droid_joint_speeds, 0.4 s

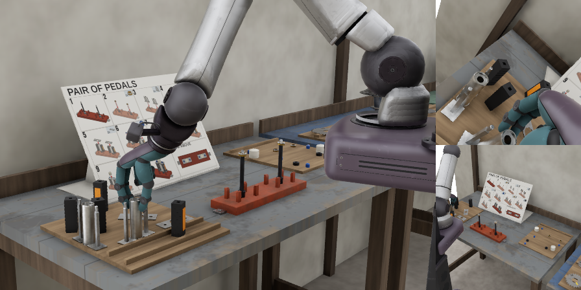R joints -8 49 33 111 77 -47 -50, 493 218 882, 0 0 -100, 98 -22 0, 17, tips 15 31 124, 23 65 125, 6 63 125, -10 40 61, -21 39 55. Torso joints 736. Base. Camera -82 1117 1261, 40 -89 -24, -91 -41 1

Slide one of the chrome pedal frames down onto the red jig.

[0.05, -0.12, 0.03, 0.04, 0.09, 0.03, -0.10, 0.97, 0.002, 0.003, 0.000, 0.000, 0.000, 0.000, 0.000, 0.000, 0.000, 0.001, 0.002, -0.008, -0.002, 0.003, -0.006, 0.000, 0.000, 0.000, 0.000]
